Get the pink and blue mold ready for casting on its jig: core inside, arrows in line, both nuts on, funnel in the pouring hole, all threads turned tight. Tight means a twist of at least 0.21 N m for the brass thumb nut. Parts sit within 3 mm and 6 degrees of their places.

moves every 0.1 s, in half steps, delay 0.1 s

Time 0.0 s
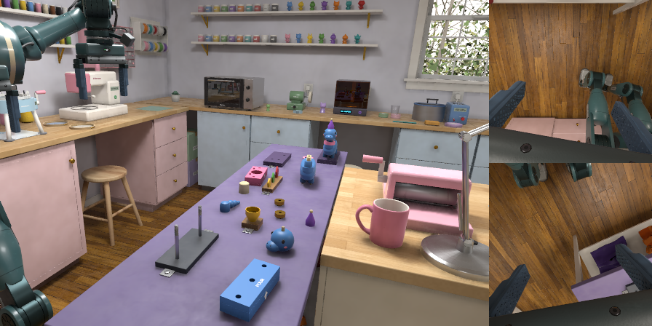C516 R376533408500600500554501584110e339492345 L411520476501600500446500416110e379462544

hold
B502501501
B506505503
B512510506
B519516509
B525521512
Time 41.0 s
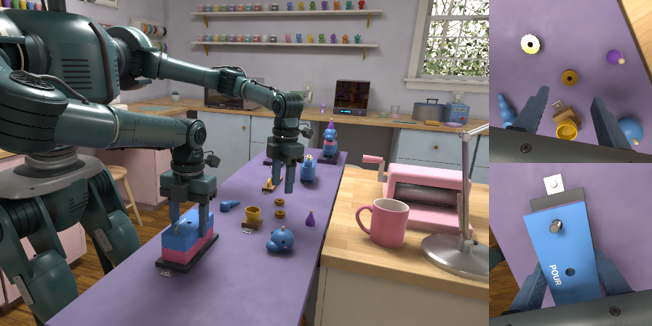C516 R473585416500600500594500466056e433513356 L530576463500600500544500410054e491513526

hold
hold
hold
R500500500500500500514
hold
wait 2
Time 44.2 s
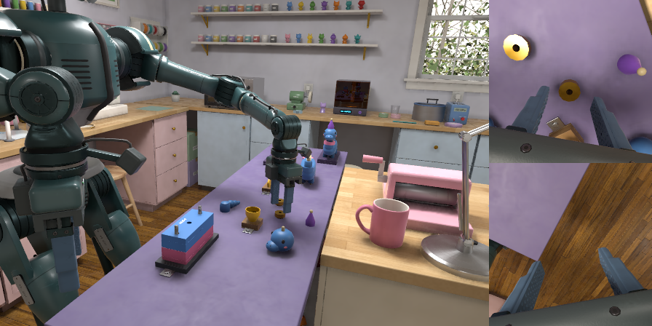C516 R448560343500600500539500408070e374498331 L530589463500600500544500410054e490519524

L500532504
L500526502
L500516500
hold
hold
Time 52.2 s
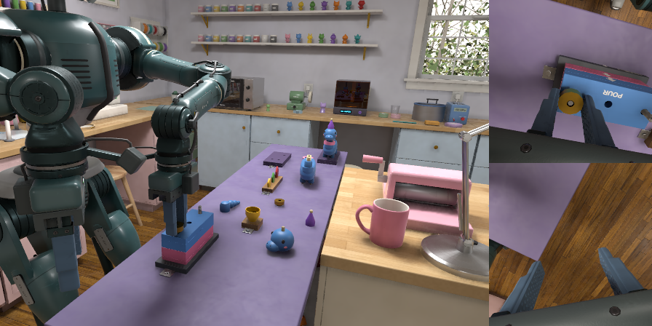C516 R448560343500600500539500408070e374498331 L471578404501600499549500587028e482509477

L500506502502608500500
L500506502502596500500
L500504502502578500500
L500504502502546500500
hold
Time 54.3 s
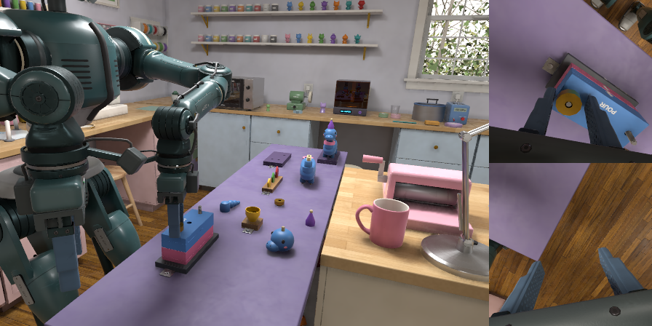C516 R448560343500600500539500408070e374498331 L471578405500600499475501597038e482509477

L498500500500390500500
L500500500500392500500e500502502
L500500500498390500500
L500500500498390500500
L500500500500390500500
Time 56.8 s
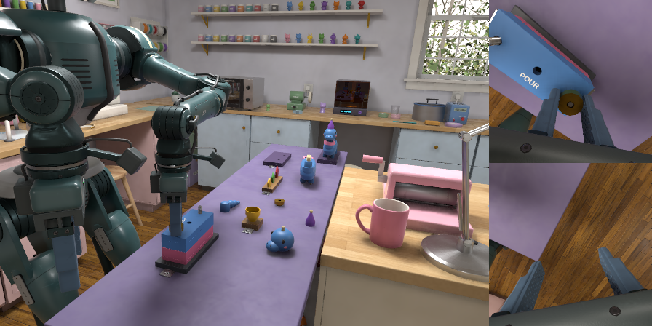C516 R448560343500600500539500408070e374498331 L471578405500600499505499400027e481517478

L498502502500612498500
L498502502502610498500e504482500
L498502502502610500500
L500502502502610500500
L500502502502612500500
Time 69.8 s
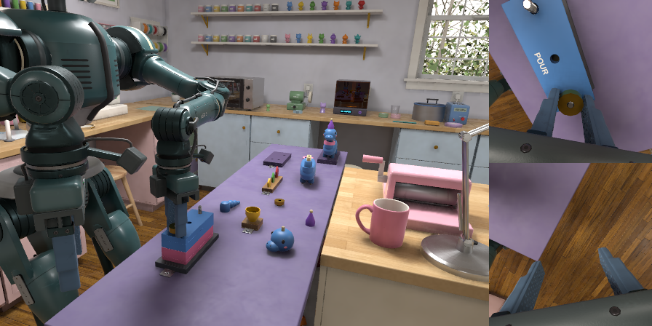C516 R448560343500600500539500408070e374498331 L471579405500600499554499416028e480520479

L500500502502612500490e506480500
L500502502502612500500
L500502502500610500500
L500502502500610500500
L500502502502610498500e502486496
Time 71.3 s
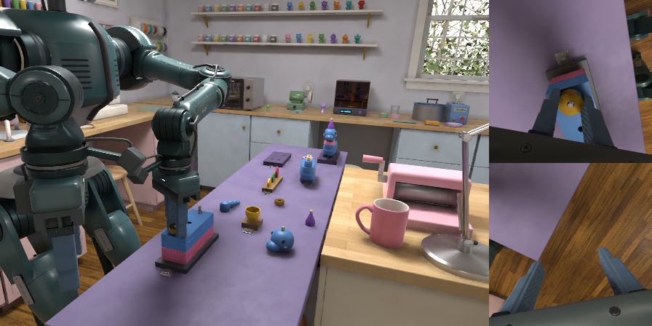C516 R448560343500600500539500408070e374498331 L471579405500600499444501583027e482511477

L498502502502612500500e500490496
L498502502502612500500
L498502502502610500500
L498502504502610498500
L498502504502610498500e500492498
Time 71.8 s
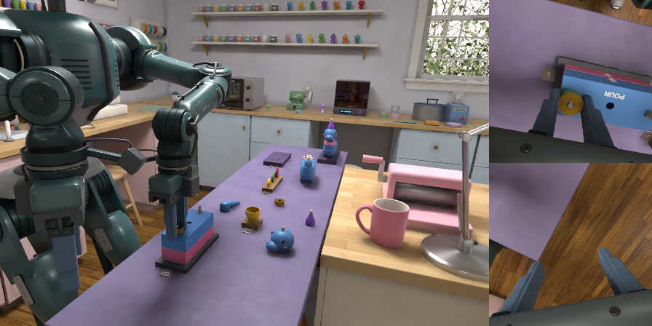C516 R448560343500600500539500408070e374498331 L471579404500600499543501590027e482509477

L498502504502610500500
L498502504502598500500
L498502504502578498500
L500502504502546498500
hold
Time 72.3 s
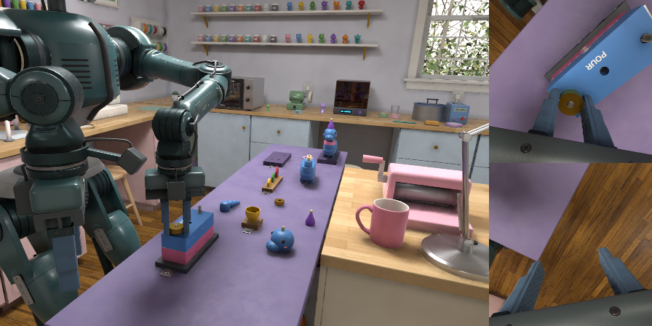C516 R448560343500600500539500408070e374498331 L471579404500600499598500521027e482508477

hold
hold
L500500500500500500500
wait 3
L500500502502466500511
L500502504502432500500
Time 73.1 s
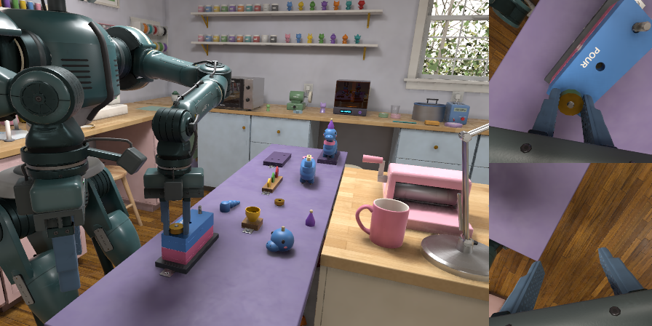C516 R448560343500600500539500408070e374498331 L471579404500600499599500513027e482508477

L500502502500410500500
L500500500500398500500e500502502
L500500500500390500500
L500500498500388500500
L500500500498390500500e500506500
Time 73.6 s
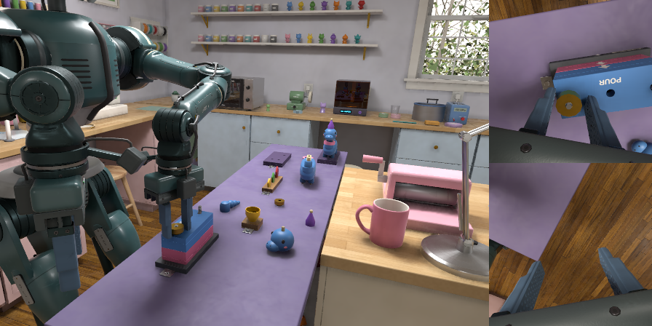C516 R448560343500600500539500408070e374498331 L471579405500600500557500582038e482510477

L500500500500390498500
L500500500500390500500
L498502500500390500500e498510502
L500500500500388500500
L498500498498388500500e500504502
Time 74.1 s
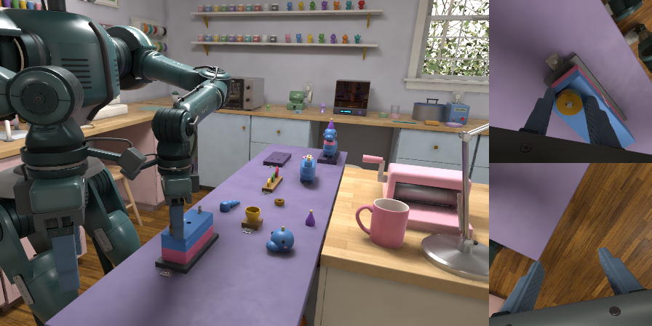C516 R448560343500600500539500408070e374498331 L471579405500600500458500591038e482512478

L500500500498390500500
L500500500500390500500
L500500500500390500500
L500500498498390500500e498510500
L500500500498388500500
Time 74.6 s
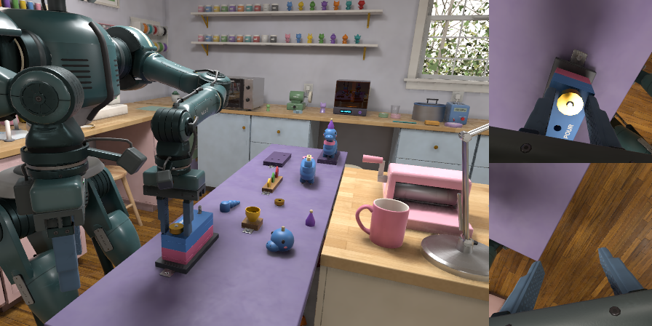C516 R448560343500600500539500408070e374498331 L471579405501600500400501500038e481515478

L500500500500388500500
L500500500500390502500e498510502
L500500500498390500500
L502500500498390500500
L500500500500390500500e496512502
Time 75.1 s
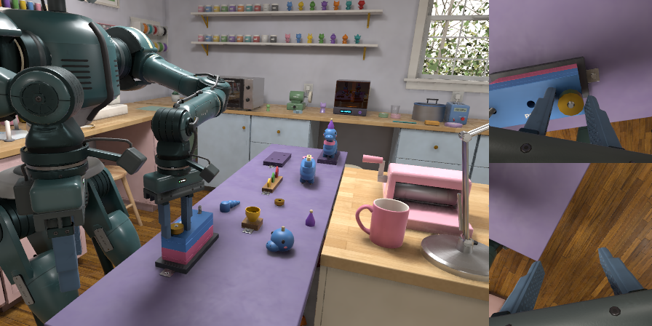C516 R448560343500600500539500408070e374498331 L471579405501600499441500419038e481518479

L500500500500390500500
L498500500498390500500
L500500500498390502500e496516502
L502498500500390502500
L500500500500402500500
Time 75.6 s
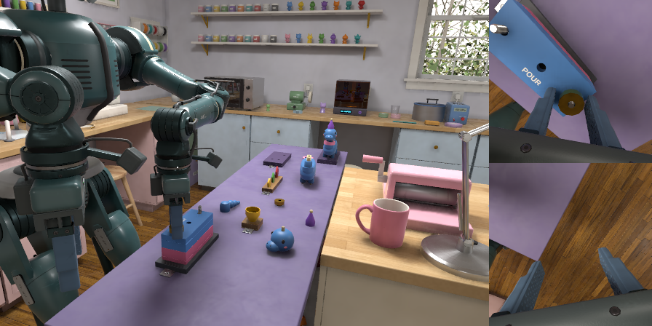C516 R448560343500600500539500408070e374498331 L471579405500600499549500413038e479523479

L498500498500428500483
L500500500500486500500
L500500500500546500500e506484500
L500500500500588500500
L500502500500606498500
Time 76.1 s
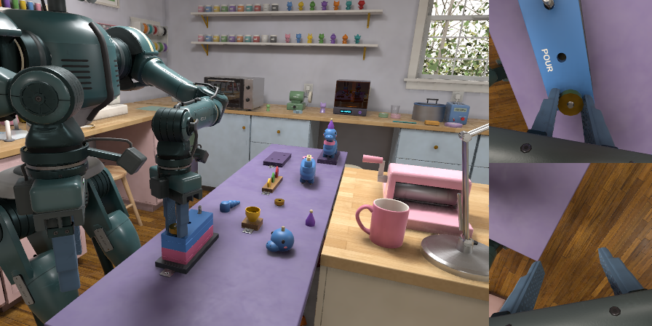C516 R448560343500600500539500408070e374498331 L471579405500600500568500427028e479523479

L500502500500608498500
L500502502502610500490
L500502502502610500500e506482498
L500502502502612500500
L500502502502612500500
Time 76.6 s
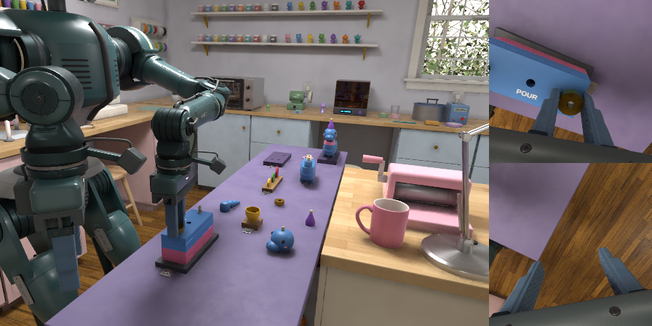C516 R448560343500600500539500408070e374498331 L471579405500600499474499403027e480519479

L500502502502610498500
L500502502502610498500e502484494
L500502502502610498500
L500502502502612498500
L500502502502612498500
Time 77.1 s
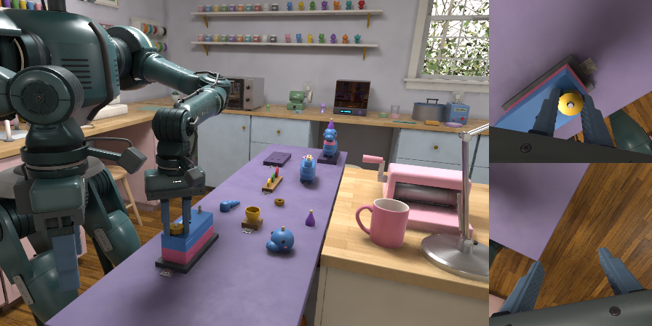C516 R448560343500600500539500408070e374498331 L471579405500600499404500473027e481516478

L500502502502610498500e502484496
L500502502502610498500
L500502502502610498500
L500502502500610498500
L500502502500610498500e502488498
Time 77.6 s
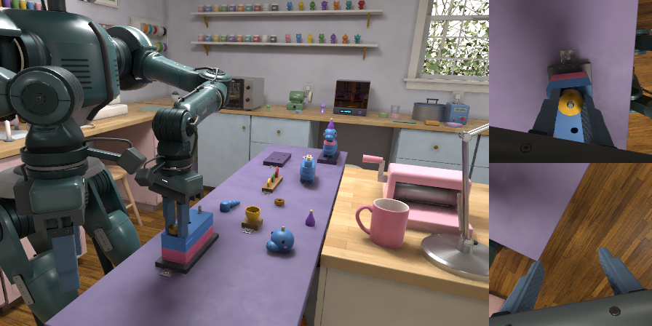C516 R448560343500600500539500408070e374498331 L471579405500600499428500569027e482513478

L500504502502612498500
L498504502502612498500
L498504502502610500500
L498504502502610500500e500494498
L498504504502606500500
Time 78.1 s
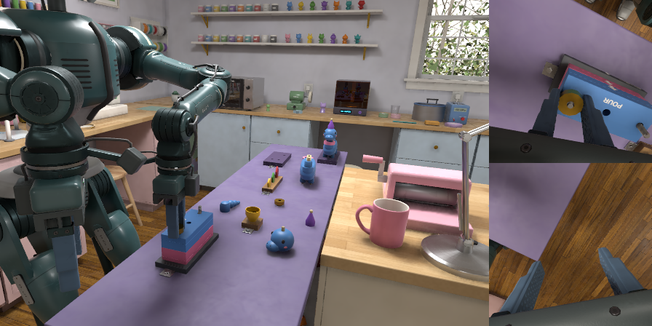C516 R448560343500600500539500408070e374498331 L471579404500600499523501597027e482511477

L500500500500492500500
L502500500500448500490
hold
L502500500500498500490
L502500500500498500490
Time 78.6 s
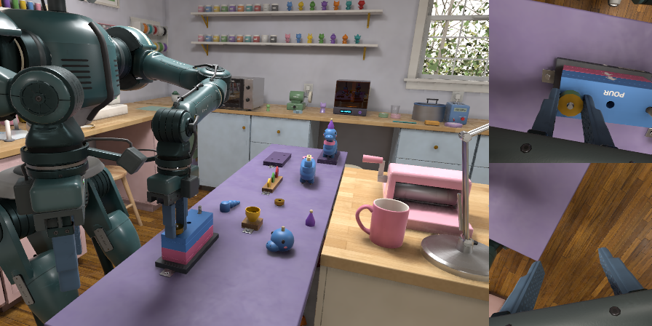C516 R448560343500600500539500408070e374498331 L471579405500600499538501592028e482511477

L502500500500498500514
hold
hold
hold
L500498500
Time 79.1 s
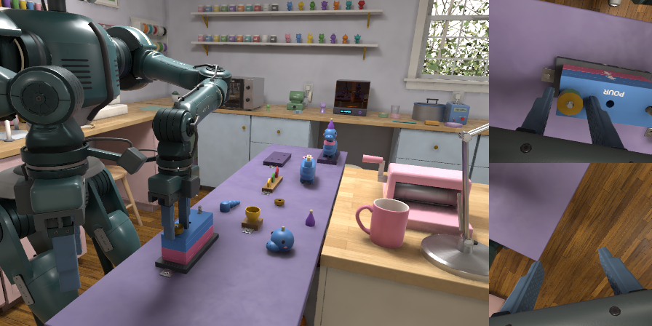C516 R448560343500600500539500408070e374498331 L471579405500600499538501593042e482511477

L500478500
L502454502500498500512
L513440518500482500500
L528440539500464500500e528460543
L546466560500446500500
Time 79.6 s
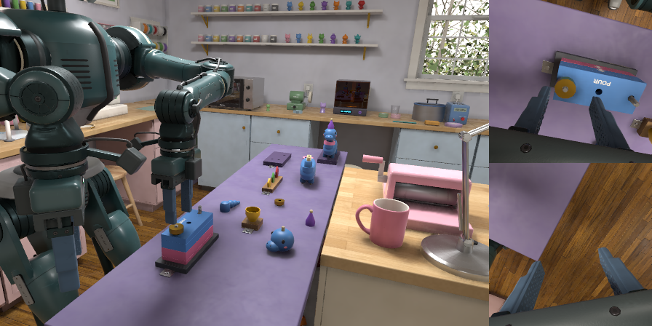C516 R448560343500600500539500408070e374498331 L473569407500600499529501596054e484507479

L559500578500430500500
L563518586500420500500
L563522586500420502500
L563522586500420502500
L565522585502418500500
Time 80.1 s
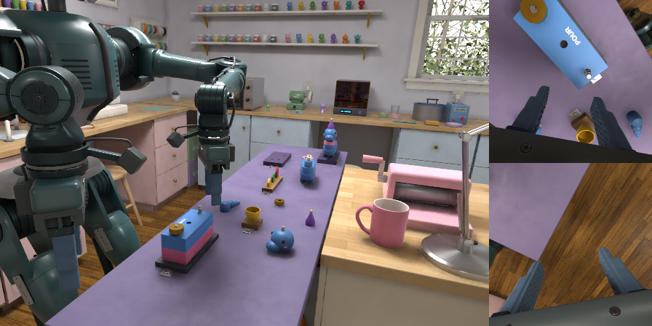C516 R448560343500600500539500408070e374498331 L489570429500600499462501592054e492505501

L565522585502420500500e505502578
L565520585500420500500
L566520587500420500500
L563520586500420500500
L565520585502420500500
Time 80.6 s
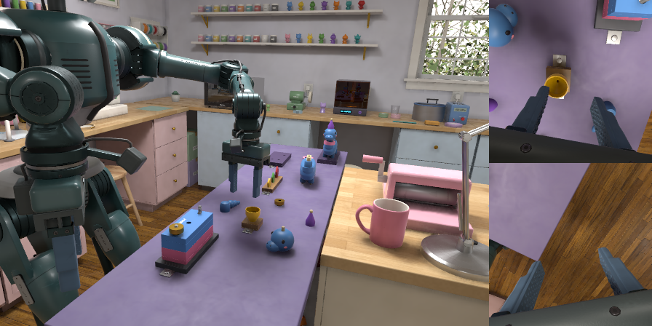C516 R448560343500600500539500408070e374498331 L508576455500600499406501533054e492508527

L565520585502420500500
L565522585500420500500e488504551
L563522586500420500500e488498547
L559522580500426500500
L553524568500436500500
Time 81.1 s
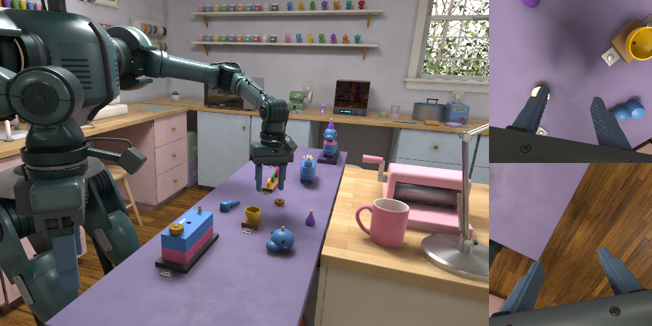C516 R448560343500600500539500408070e374498331 L524581477500600500406500466054e489509539

L536534547500456500500
L517542521500480500500
L504532506500494498500
L500512500
hold
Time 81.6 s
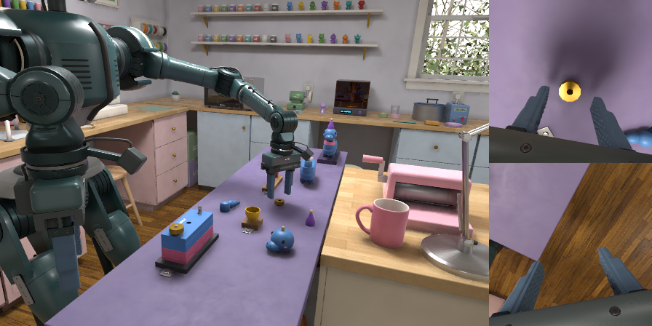C516 R448560343500600500539500408070e374498331 L530590485501600499419500442054e487513542

hold
L502514500500500500491
L502528500
L500530500502498502500
L502524500
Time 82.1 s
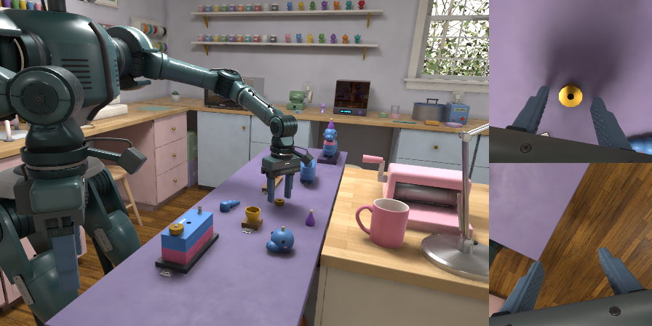C516 R448560343500600500539500408070e374498331 L531593485500600500419500441054e487515541

L502514500500500500500
L500506500
hold
L500500500500500500476
hold
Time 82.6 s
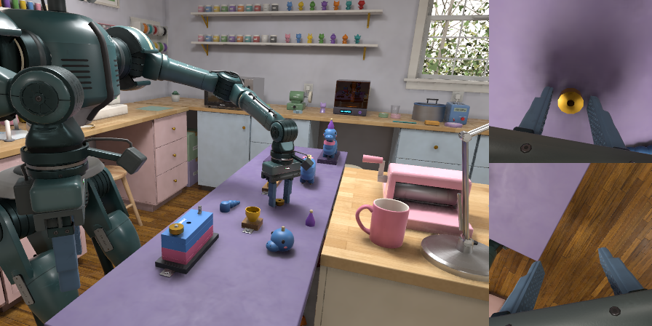C516 R448560343500600500539500408070e374498331 L531596485500600500419500441040e487516540

hold
hold
hold
hold
L498476498500498500490
L492456492500492500500
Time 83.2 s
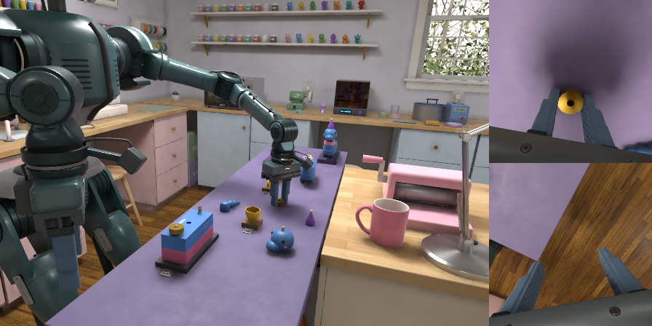C516 R448560343500600500539500408070e374498331 L531596485500600500419500441028e487516540

L475450475500474500500
L456458454500454500500e506484494
L444464438500438500500e509486482
L435470430500430500500e509494476
L431472431500428500500e511498468
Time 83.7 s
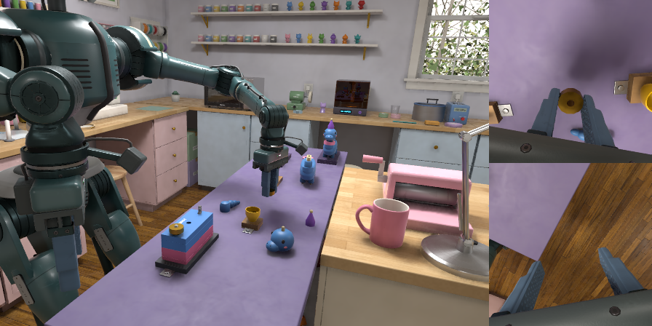C516 R448560343500600500539500408070e374498331 L521584474500600500447500415028e488512540

L433472429500428500500
L433472429500426500500
L433472429500426500500
L433472431500426500500
L433472429498426500500e506502444
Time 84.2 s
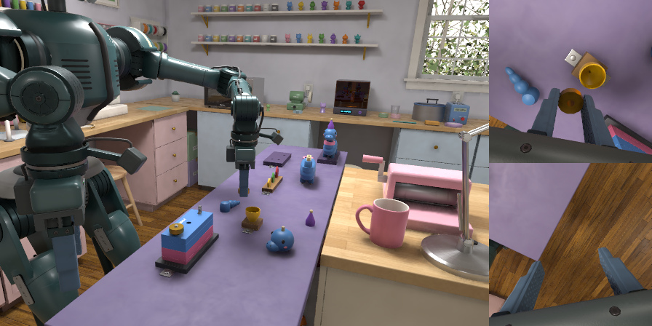C516 R448560343500600500539500408070e374498331 L502576454500600500512500401028e491512529

L431472429498426500500e503502436
L433472431500428500500e501500432
L441476436500434500500e500500438
L450480446498444500500
L465496463500462500500
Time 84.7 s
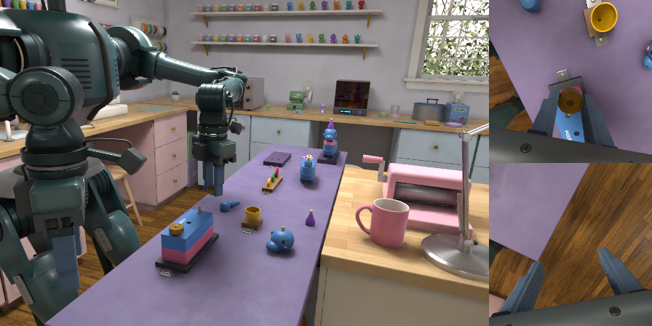C516 R448560343500600500539500408070e374498331 L484569434500600500573500432028e491513508

L481512481500480500500
L494514492500490500500
hold
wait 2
L498500500
L496502496
